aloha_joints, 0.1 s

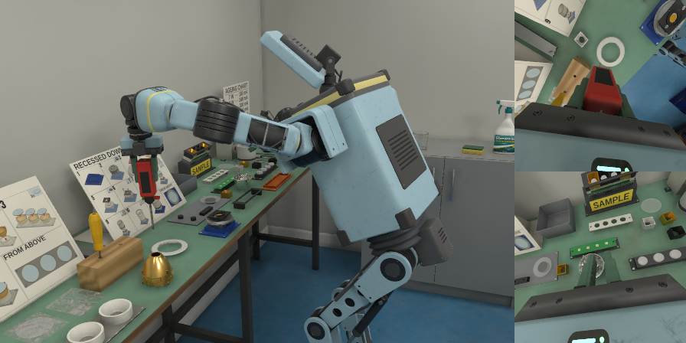R joints 101 49 -75 128 36 -78 -112, 553 -165 167, 76 14 -64, 18 -98 0, 16. L joints 4 113 27 91 -68 91 -44, 454 517 247, -1 -2 -100, -83 -56 2, 42. Torso joints 392. Base. Camera -545 1396 647, 54 -79 -29, -83 -56 -3
[0.063, 1.968, 0.479, 1.592, -1.191, 1.591, -0.775, 0.38, 1.757, 0.855, -1.306, 2.236, 0.628, -1.364, -1.947, 0.15, 0.392, 0.000, 0.000, 0.000]

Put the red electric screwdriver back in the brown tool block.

[-0.011, 1.993, 0.493, 1.395, -1.193, 1.600, -1.109, 0.29, 1.756, 0.855, -1.306, 2.235, 0.628, -1.362, -1.947, 0.15, 0.392, 0.000, 0.000, 0.000]
